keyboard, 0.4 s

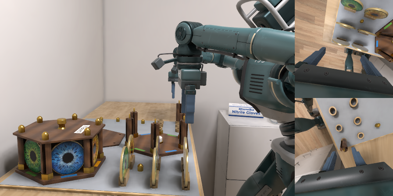R 161 223 1399, 0 100 0, -98 0 21, 48. L 109 167 754, 0 100 0, 4 0 100, 110. Base. Camera 373, 0 17 99, 100 -1 0

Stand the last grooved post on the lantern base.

R> f37 q2
